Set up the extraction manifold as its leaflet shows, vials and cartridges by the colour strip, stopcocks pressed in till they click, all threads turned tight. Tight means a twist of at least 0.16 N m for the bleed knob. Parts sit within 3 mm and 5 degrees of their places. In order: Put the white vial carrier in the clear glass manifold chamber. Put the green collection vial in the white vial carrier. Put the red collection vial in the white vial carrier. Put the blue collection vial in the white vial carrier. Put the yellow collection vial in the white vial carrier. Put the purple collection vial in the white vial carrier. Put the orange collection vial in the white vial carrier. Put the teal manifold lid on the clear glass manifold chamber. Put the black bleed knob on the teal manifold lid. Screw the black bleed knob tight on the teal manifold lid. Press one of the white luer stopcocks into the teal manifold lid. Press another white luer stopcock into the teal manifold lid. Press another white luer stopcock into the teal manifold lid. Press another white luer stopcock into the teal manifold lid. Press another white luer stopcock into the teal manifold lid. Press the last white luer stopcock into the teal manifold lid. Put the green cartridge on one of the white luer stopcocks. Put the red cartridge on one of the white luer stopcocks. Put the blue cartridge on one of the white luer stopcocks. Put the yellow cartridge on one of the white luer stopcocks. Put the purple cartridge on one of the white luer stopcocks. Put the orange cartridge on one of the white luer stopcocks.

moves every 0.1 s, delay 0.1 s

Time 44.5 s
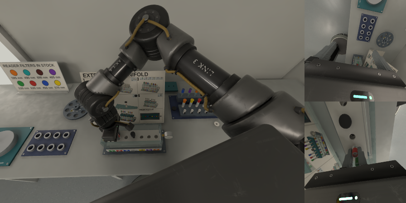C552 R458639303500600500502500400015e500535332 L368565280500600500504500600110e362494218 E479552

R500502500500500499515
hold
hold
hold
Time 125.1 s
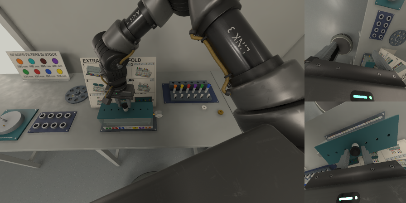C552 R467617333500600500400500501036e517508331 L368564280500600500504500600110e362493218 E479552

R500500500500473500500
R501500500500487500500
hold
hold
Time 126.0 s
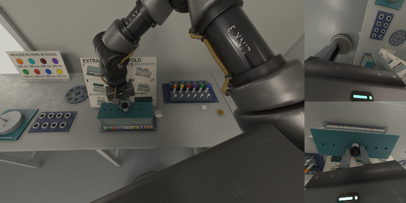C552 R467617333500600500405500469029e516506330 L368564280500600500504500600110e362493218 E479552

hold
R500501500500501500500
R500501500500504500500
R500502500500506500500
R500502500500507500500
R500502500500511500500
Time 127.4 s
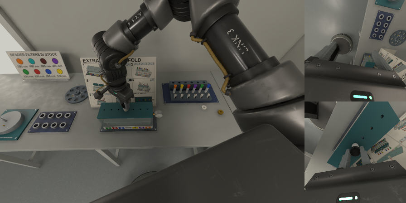C552 R467617333500600500426500568028e519512335 L368564280500600500504500600110e362493218 E479552

R500502500500561500500
R500502500500562500500
R500502500500561500500
R500502500500561500500
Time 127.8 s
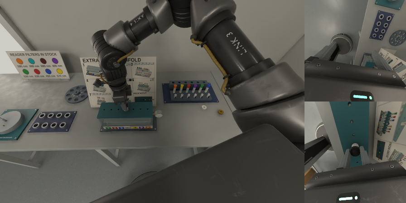C552 R467617333500600500498500600028e520516338 L368564280500600500504500600110e362493218 E479552

R500502500500561500500e503512507
R500502500500561500500
R500502500500562500500
R500502500500561500500
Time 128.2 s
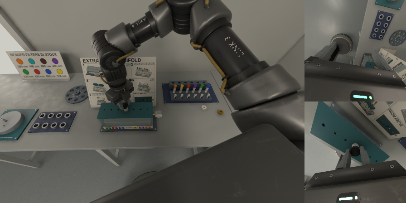C552 R467617333500600500571500570028e522521340 L368564280500600500504500600110e362493218 E479552

R500502500500561500500e503512505
R500502500500561500500
R500502500500561500500e500504501
R500502500500561500500e501501501
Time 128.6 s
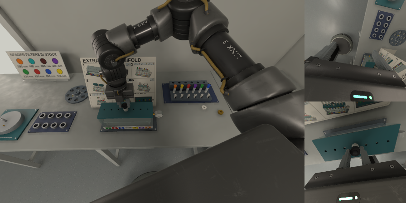C552 R467617333500600500600500496028e523525342 L368564280500600500504500600110e362493218 E479552

R501502500500561500500
R501502500500561500500e500500500
R501501500500561500500
R501501500500561500500e500500500
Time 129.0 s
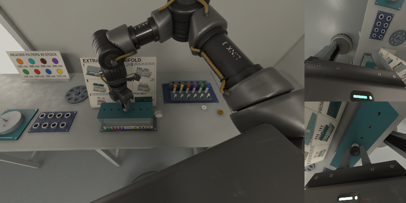C552 R467617333500600500565500424028e523526343 L368564280500600500504500600110e362493218 E479552

R501501501500561500500e500500500
R500501501500561500500
R500501501500560500500e501502501
R501501500500553500500e500497499
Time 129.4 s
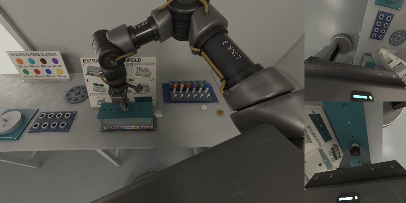C552 R467617333500600500489500401028e523526343 L368564280500600500504500600110e362493218 E479552

R501501500500541500500
R501501500500526500500
R501501500500513500500
hold
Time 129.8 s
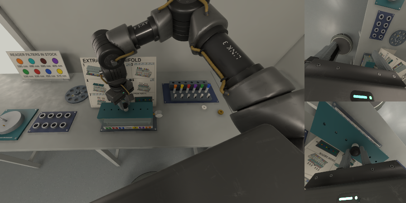C552 R467617333500600500436500423028e523526343 L368564280500600500504500600110e362493218 E479552

hold
hold
R501501500500499500510
R501501500500499500508
hold
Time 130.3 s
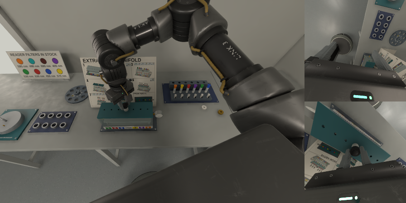C552 R467617333500600500433500425028e523526343 L368564280500600500504500600110e362493218 E479552

hold
R500500500500494500500
R500500500500484500500
R500500500500470500500
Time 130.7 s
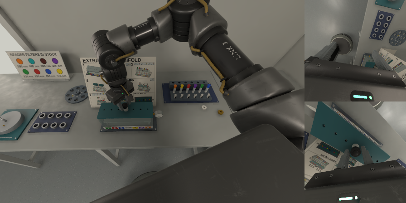C552 R467618333500600500437500422036e523526343 L368564280500600500504500600110e362493218 E479552

R500500500500454500500e498489496
R500499500500444500500
R500499500500440500500
R500500500500439500500e497488494
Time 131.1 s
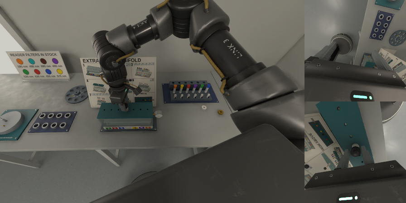C552 R467618333500600500495500400036e523523341 L368564280500600500504500600110e362493218 E479552

R500500500500439500500
R500500500500439500500
R500500500500439500500e497486493
R500500500500439500500
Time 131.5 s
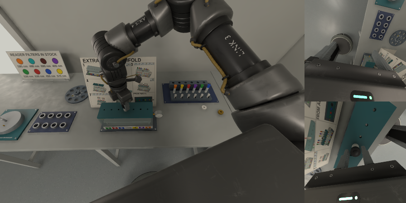C552 R467618333500600500571500429036e521519339 L368564280500600500504500600110e362493218 E479552

R500499500500440500500
R500499500500439500500e496487492
R501500500500439500500
R501500500500439500500
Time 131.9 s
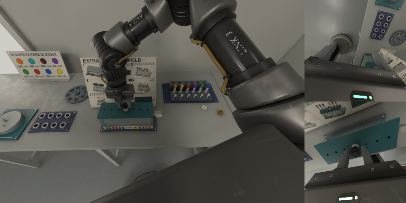C552 R467618333500600500600500504036e519514336 L368564280500600500504500600110e362493218 E479552

R500500500500439500500e494488490
R500500500500439501500e497493494
R500500500500439500500
R501500500500440500500e502501502
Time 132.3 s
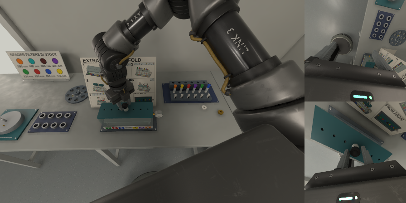C552 R467618333500600500564500577036e517509333 L368564280500600500504500600110e362493218 E479552

R500499500500439500500
R500500500500439500500e503503503
R500500500500439500500
R500500500500439500500e501500501
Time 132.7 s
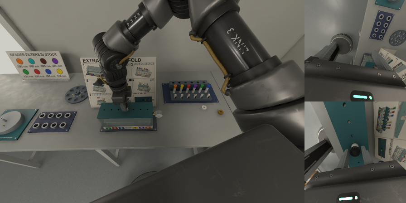C552 R467618333500600500488500599036e517509333 L368564280500600500504500600110e362493218 E479552

R501499500500439500500e500499500
R500500500500439500500e501501501
R500500500500438500500e500501500
R500500500500439500500
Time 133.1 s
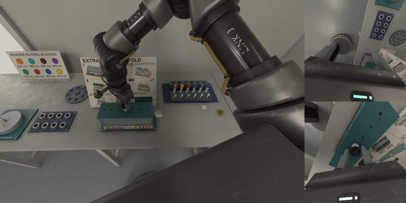C552 R467618333500600500418500558036e517509333 L368564280500600500504500600110e362493218 E479552

R501500500500439500500
R500500500500446500500
R500499500500457500500
R500500500500474500500
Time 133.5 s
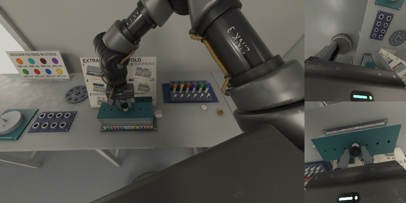C552 R467618333500600500401500485036e516507331 L368564280500600500504500600110e362493218 E479552

R501500500500488500500
hold
hold
R500500500500500500464
hold
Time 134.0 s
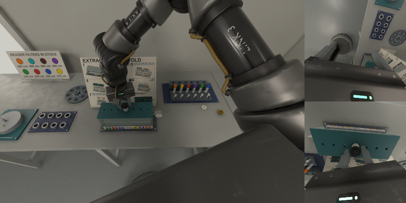C552 R467618333500600500405500469036e516506330 L368564280500600500504500600110e362493218 E479552

hold
hold
hold
hold
R501500500500503500500
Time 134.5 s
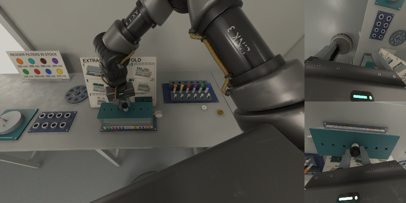C552 R467618333500600500405500468028e516506330 L368564280500600500504500600110e362493218 E479552

R501500500500508500500
R501500500500515500500
R501500500500522500500
R500500500500532500500
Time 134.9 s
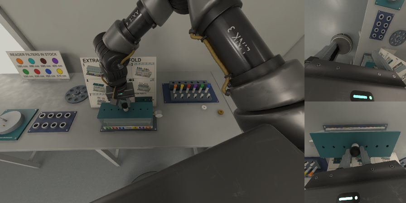C552 R467618333500600500402500482028e516507330 L368564280500600500504500600110e362493218 E479552

R500500500500545500500
R500500500500555500500e505508508
R500500500500559500500
R500500500500560500500
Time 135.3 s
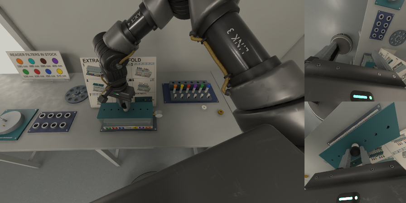C552 R467618333500600500409500542028e518510333 L368564280500600500504500600110e362493218 E479552

R500500500500560500500
R500500500500560500500
R501500500500560500500e505510507
R501499500500560500500
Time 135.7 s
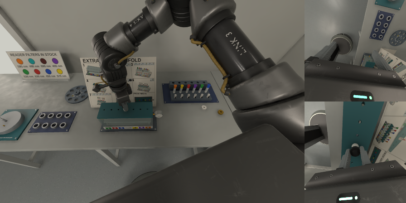C552 R467618333500600500469500595028e520515337 L368564280500600500504500600110e362493218 E479552

R500499500500560500500
R500499499500559500500
R500500500500560500500
R500499500500561500500e504510506
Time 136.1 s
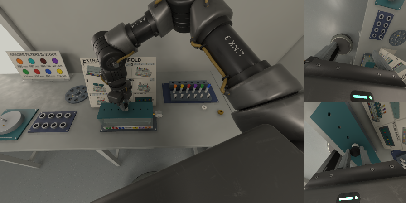C552 R467618333500600500547500588028e521519339 L368564280500600500504500600110e362493218 E479552

R500499500500561500500
R500499500500560500500
R501500500500561500500
R500500500500560500500e502510504
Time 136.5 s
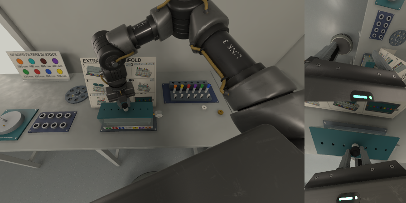C552 R467618333500600500597500525028e523524342 L368564280500600500504500600110e362493218 E479552

R501500500500560500500e500500500
R500499500500560500500
R500499500500560500500e502501501
R500499500500560500500e500498499
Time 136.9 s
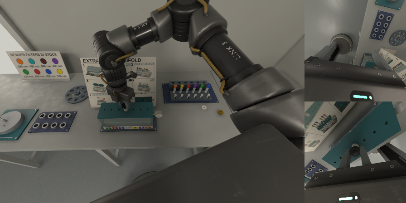C552 R467618333500600500585500447028e523526343 L368564280500600500504500600110e362493218 E479552

R501499500500560500500
R501499500500561500500e500500500
R501499500500561500500e500497499
R501499500500561500500
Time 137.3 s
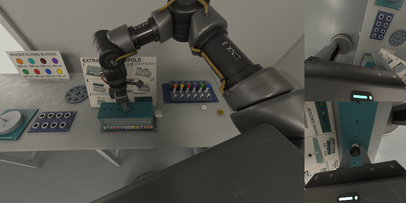C552 R467618333500600500519500402028e523527343 L368564280500600500504500600110e362493218 E479552

R501499500500560500500e500501500
R501499500500553500500e499498499
R501499500500541500500
R501499499500526500500
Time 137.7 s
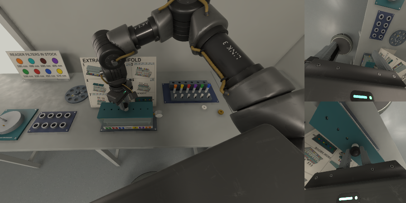C552 R467618333500600500453500412028e523526342 L368564279500600500504500600110e362493218 E479552

R500499499500513500500
hold
hold
R501499500500500500510
R501499500500500500508
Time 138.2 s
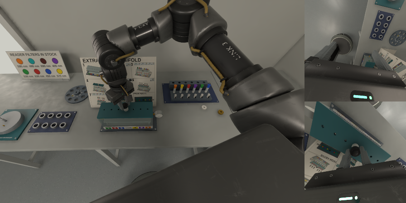C552 R467618333500600500433500425028e523527343 L368564280500600500504500600110e362493218 E479552

hold
hold
R500500500500498500500
R500500500500489500500
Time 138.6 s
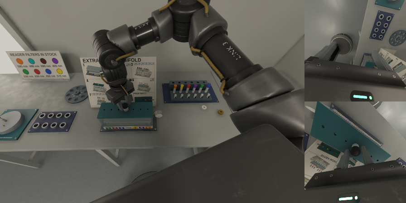C552 R467617333500600500433500425036e524527343 L368564280500600500504500600110e362493218 E479552

R500500500500478500500e498493497
R500500500500461500500
R500500500500448500500
R500500499500442500500e497489495
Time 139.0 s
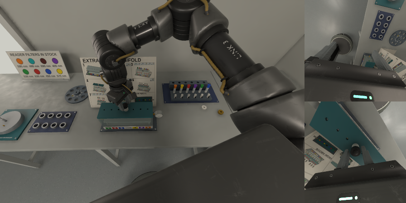C552 R467618333500600500457500410036e523525342 L368564280500600500504500600110e362493218 E479552

R500500499500440500500
R501499500501438500500
R501499500500439500500e496486493
R500499500500439500500
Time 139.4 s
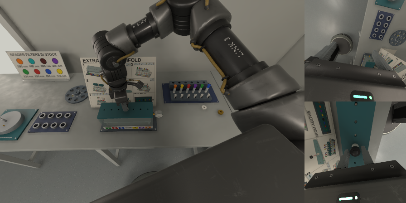C552 R467618333500600500535500406036e522521340 L368564280500600500504500600110e362493218 E479552

R500500500500439500500
R500500500501438500500e495488492
R500500500500439500500
R500500500500439500500
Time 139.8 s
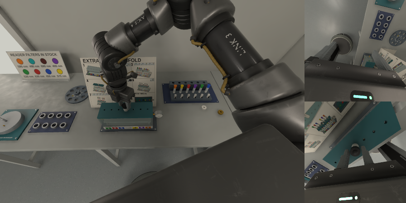C552 R467618333500600500593500463036e520516337 L368564280500600500504500600110e362493218 E479552

R500500500500439500500e495487491
R501500500500439500500
R500499500500439500500
R500499500500439500500e499496497
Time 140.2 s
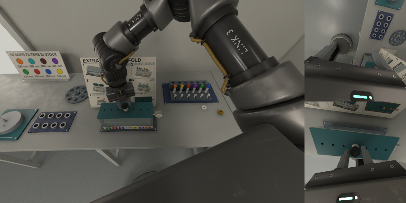C552 R467618333500600500590500544036e518511334 L368564280500600500504500600110e362493218 E479552

R500500500500439500500
R501500500500440500500e502501501
R501500500500439500500
R500500500500439500500e502501502
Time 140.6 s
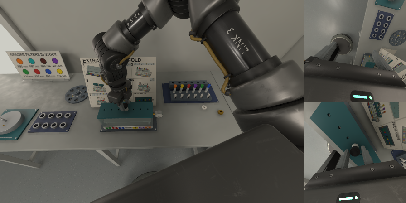C552 R467618333500600500529500596036e517509332 L368564280500600500504500600110e362493218 E479552

R500500500500438500500
R499500500500438500500e501501502
R500500500500438500500
R500500500500438500500e502502502
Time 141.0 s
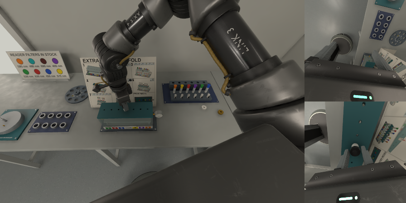C552 R467618333500600500449500586036e517509332 L368564280500600500504500600110e362493218 E479552

R501500500500439500500
R500499500500439500500
R500499500500441500500
R500500499500452500500
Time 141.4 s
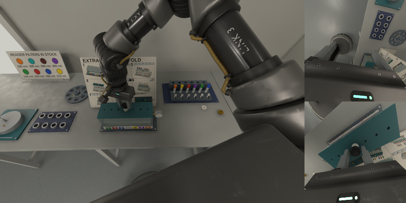C552 R467618333500600500402500520036e517508332 L368564279500600500504500600110e362493218 E479552

R500500499500465500500
R501500501500481500500
hold
hold
